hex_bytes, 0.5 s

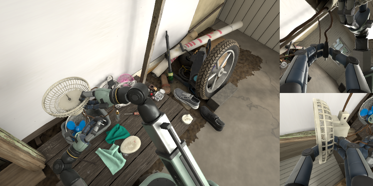R -182 601 363, -88 46 13, 45 89 -7, 0, tips 0 8 138, 12 21 150, -12 19 150. L -127 732 334, 59 -42 69, 30 -68 -67, 8, tips 0 12 144, 12 -12 146, -12 -14 146. Camera 1340, 7 82 56, 100 -8 0

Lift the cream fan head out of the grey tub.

800800800800800800FFF8008008008008008008008008007C98BD88A4F59995F6FFF80080680C8008107F680080C7F3
